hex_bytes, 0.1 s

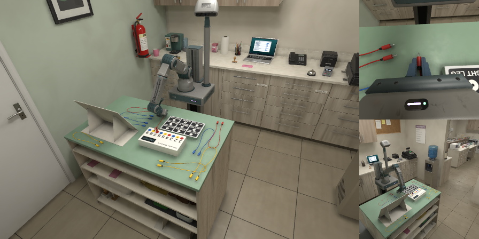R -179 974 1448, 29 70 65, 92 0 -40, 12. Base. Camera 996, -3 58 81, 100 6 0

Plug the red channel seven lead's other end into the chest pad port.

83386676483379B888FFF800800800
